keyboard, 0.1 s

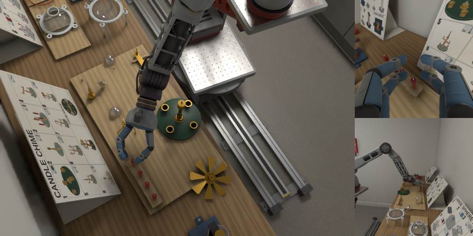R -63 1021 308, -24 42 -88, -96 1 27, 25, tips 18 -20 147, 18 20 146, -18 20 146, -18 -20 146. Base. Camera 1143, 7 92 39, 100 -7 0

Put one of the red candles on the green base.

> d1 f9
